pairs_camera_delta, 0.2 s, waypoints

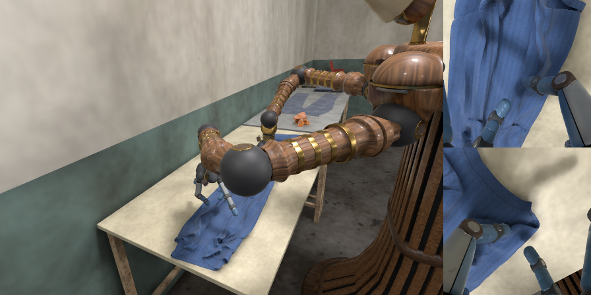R 241 125 1286, 5 92 39, 90 13 -43, 40, tips 0 -30 179, 145 0 158, 0 30 179, -146 0 158. L -32 212 1015, 6 92 38, -82 27 -51, 39, tips 0 29 179, 146 0 158, 0 -30 179, -145 0 158. Base. Camera 1492, -6 -92 -39

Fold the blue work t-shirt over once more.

R: position x=+11 y=+3 z=+7 rotation rx=+0.0 ry=+0.0 rz=-0.1 thumb thumb_x=+0 thumb_y=+0 thumb_z=+0 index index_x=+1 index_y=+0 index_z=-1 middle middle_x=+0 middle_y=+0 middle_z=+0 | L: position x=+3 y=-17 z=+39 rotation rx=+0.8 ry=+6.7 rz=+3.2 grip=+1 thumb thumb_x=+0 thumb_y=+1 thumb_z=+0 index index_x=+0 index_y=+0 index_z=-1 middle middle_x=+0 middle_y=-1 middle_z=+0 ring ring_x=-1 ring_y=+0 ring_z=-1 | base forward=+0 left=+0 turn_left=+0.0
